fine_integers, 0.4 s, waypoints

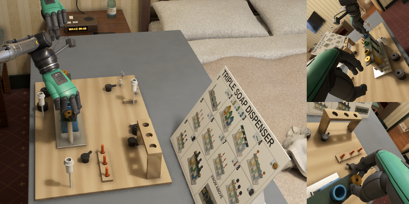R 501 -95 130, 0 1 -100, 55 -84 0, 17, tips 15 30 124, 24 61 125, 6 64 125, -10 43 56, -22 41 51. L 476 279 203, 12 -28 -95, -15 94 -30, 28, tips 15 -25 124, 24 -68 125, 7 -68 125, -10 -40 66, -21 -39 60. Base. Camera 483 -1174 902, 20 80 -56, 98 -22 4
50114,-9521,13042,-30045,-9008,-69,1702,1493,3040,12386,2409,6073,12509,596,6411,12486,-1004,4288,5603,-2171,4135,5102,47614,27879,20315,-2529,29960,-4434,2795,1491,-2499,12401,2417,-6792,12548,658,-6796,12533,-988,-4007,6611,-2099,-3874,5965,0,0,0

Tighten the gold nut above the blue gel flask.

50126,-9721,13014,-31198,3575,-98,291,1613,4178,12065,2261,5496,12314,599,5743,12246,-1016,4316,5583,-2099,4051,5173,47615,27816,20273,-2646,29919,-4416,2699,1504,-2483,12401,2418,-6786,12549,660,-6806,12533,-996,-4110,6546,-2069,-3868,5971,1,8,9
